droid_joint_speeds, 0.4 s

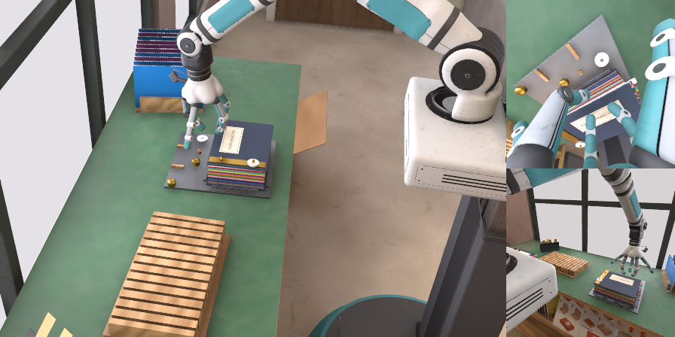R joints 12 59 76 -3 54 162, 650 -139 98, -14 -1 -99, -98 -13 14, 45, tips 0 -14 146, 112 -36 129, 22 31 147, -23 31 146, -112 -36 130. Torso joints 784. Base. Camera 323 1270 1076, 11 -78 -61, -98 -18 6

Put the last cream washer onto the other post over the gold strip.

[0.10, 0.50, -0.76, -0.01, 0.27, -0.04, 0.72, 0.000, 0.000, 0.000, 0.000, 0.000, 0.000, 0.000, 0.000, 0.000, 0.000, 0.000, 0.000, 0.000, 0.000, 0.000, 0.000, 0.000, 0.000, 0.000]
